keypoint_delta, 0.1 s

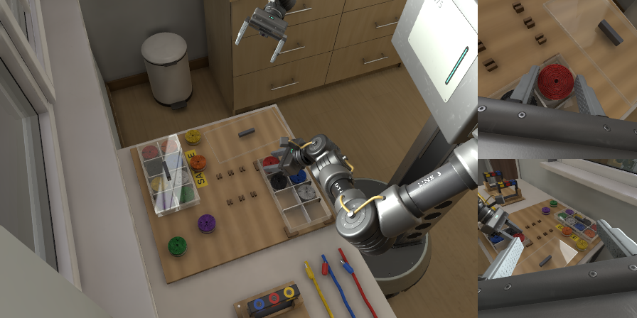R 52 840 960, -41 27 -87, -90 -30 33, 110. L 103 1070 697, -64 71 29, 41 0 91, 53. Base. Camera 1852, 0 83 55, 100 0 0

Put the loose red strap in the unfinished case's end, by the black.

R500500500 L501505500507500514494500486 B500500500
